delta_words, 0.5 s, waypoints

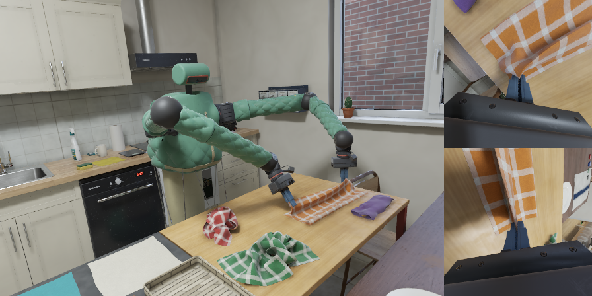R 254 524 1098, 38 80 -47, 50 -60 -62, 2. L 568 529 1329, -1 100 -8, -99 0 11, 3. Base. Camera 707, -2 23 97, 100 8 0

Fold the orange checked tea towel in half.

R left 7 down 24 away 5 tipnear 7 tipright 6 close 1 L left 7 down 22 away 7 tipnear 5 tipleft 1 open 1 B500500500
